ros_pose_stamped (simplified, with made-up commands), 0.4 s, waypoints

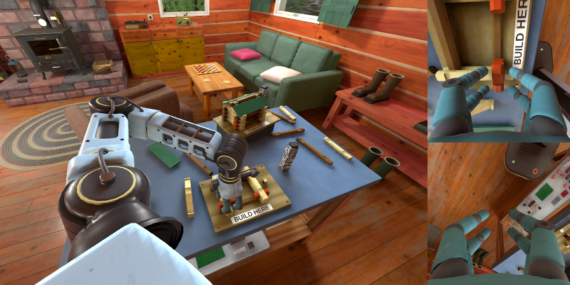R 397 -174 190, 1 -1 -100, -34 94 -1, 32, tips 19 -24 131, 19 24 131, -19 24 131, -19 -24 131. L 318 254 68, 1 1 -100, -37 -93 -1, 33, tips 18 24 131, 19 -25 131, -19 -25 131, -19 24 131. Base. Head 50 42. Camera 107 65 572, 48 57 -67, 77 -64 0
right_pose: {position: {x: 0.3967, y: -0.1742, z: 0.1897}, orientation: {x: -0.173, y: 0.985, z: -0.004, w: 0.003}}
right_gripper: {position: 0.0316}
right_thumb: {thumb_x: 0.0186, thumb_y: -0.0236, thumb_z: 0.1309}
right_index: {index_x: 0.0186, index_y: 0.0241, index_z: 0.1311}
right_middle: {middle_x: -0.0186, middle_y: 0.0236, middle_z: 0.1309}
right_ring: {ring_x: -0.0186, ring_y: -0.0235, ring_z: 0.1308}
left_pose: {position: {x: 0.3181, y: 0.2535, z: 0.0685}, orientation: {x: -0.982, y: 0.190, z: -0.004, w: 0.003}}
left_gripper: {position: 0.0333}
left_thumb: {thumb_x: 0.0185, thumb_y: 0.0244, thumb_z: 0.1306}
left_index: {index_x: 0.0186, index_y: -0.0251, index_z: 0.1309}
left_middle: {middle_x: -0.0186, middle_y: -0.0247, middle_z: 0.1309}
left_ring: {ring_x: -0.0186, ring_y: 0.0237, ring_z: 0.1306}
base: {forward: 0.0000, left: 0.0000, turn_left: 0.000}
head: {pan: 0.874, tilt: 0.732}

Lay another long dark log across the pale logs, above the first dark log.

right_pose: {position: {x: 0.3966, y: -0.1737, z: 0.1900}, orientation: {x: -0.173, y: 0.985, z: -0.003, w: 0.003}}
right_gripper: {position: 0.0315}
right_thumb: {thumb_x: 0.0186, thumb_y: -0.0230, thumb_z: 0.1309}
right_index: {index_x: 0.0186, index_y: 0.0243, index_z: 0.1311}
right_middle: {middle_x: -0.0186, middle_y: 0.0237, middle_z: 0.1309}
right_ring: {ring_x: -0.0186, ring_y: -0.0245, ring_z: 0.1307}
left_pose: {position: {x: 0.3539, y: 0.2496, z: 0.1235}, orientation: {x: -0.982, y: 0.190, z: -0.003, w: 0.004}}
left_gripper: {position: 0.0321}
left_thumb: {thumb_x: 0.0185, thumb_y: 0.0240, thumb_z: 0.1309}
left_index: {index_x: 0.0186, index_y: -0.0238, index_z: 0.1306}
left_middle: {middle_x: -0.0186, middle_y: -0.0236, middle_z: 0.1308}
left_ring: {ring_x: -0.0186, ring_y: 0.0246, ring_z: 0.1306}
base: {forward: 0.0000, left: 0.0001, turn_left: 0.000}
